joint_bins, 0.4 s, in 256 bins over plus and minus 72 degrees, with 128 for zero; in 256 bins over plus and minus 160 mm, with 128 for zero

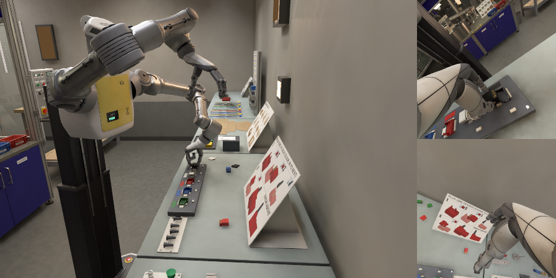R joints 101 47 -59 107 -104 99 -101, 541 -23 1334, 0 0 -100, 100 0 0, 104, tips 9 -10 133, 25 112 135, 7 113 135, -11 113 131. L joints 40 70 -69 127 98 -82 -106, 342 308 902, 0 0 -100, 97 25 0, 11, tips 15 -31 134, 16 -68 135, 7 -48 68, -12 -46 60. Torso joints 850. Base. Camera 878 -979 1475, -31 90 -30, 95 32 -3

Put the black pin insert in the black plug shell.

128 128 128 128 128 128 128 255 128 128 128 128 128 128 128 128 128 128 128 128 127 126 127 126 126 129 127 0 128 128 128 128 128 128 128 128 128 128 128 128 128 128 128 128
